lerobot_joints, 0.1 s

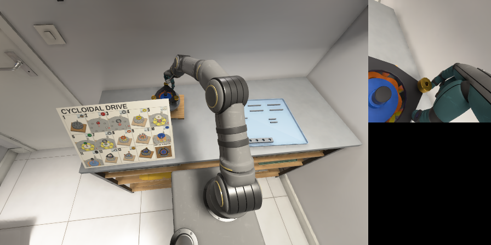R joints -3 44 14 72 6 30 -26, 634 166 132, 1 0 -100, 86 51 1, 28, tips 13 13 104, 12 72 105, 5 36 62. Torso joints 531. Base. Head -6 57. Camera 11 152 690, 55 -6 -83, -10 -99 0
{"j1.pos": -2.6, "j2.pos": 43.6, "j3.pos": 13.9, "j4.pos": 72.2, "j5.pos": 6.5, "j6.pos": 29.8, "j7.pos": -25.8, "grip.pos": 35, "thumb_x.pos": 12.6, "thumb_y.pos": 13.0, "thumb_z.pos": 104.2, "index_x.pos": 11.8, "index_y.pos": 71.7, "index_z.pos": 105.2, "middle_x.pos": 5.4, "middle_y.pos": 36.1, "middle_z.pos": 62.1, "t1.pos": 530.6, "forward.pos": 0.0, "left.pos": 0.0, "turn_left.pos": 0.0, "pan.pos": -5.9, "tilt.pos": 56.6}

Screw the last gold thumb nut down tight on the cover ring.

{"j1.pos": -0.5, "j2.pos": 40.9, "j3.pos": 15.0, "j4.pos": 76.9, "j5.pos": 7.2, "j6.pos": 28.4, "j7.pos": -27.3, "grip.pos": 30, "thumb_x.pos": 12.7, "thumb_y.pos": 12.9, "thumb_z.pos": 104.2, "index_x.pos": 12.9, "index_y.pos": 62.2, "index_z.pos": 104.7, "middle_x.pos": 5.4, "middle_y.pos": 36.1, "middle_z.pos": 62.3, "t1.pos": 530.6, "forward.pos": -0.1, "left.pos": -0.1, "turn_left.pos": 0.0, "pan.pos": -5.9, "tilt.pos": 56.6}
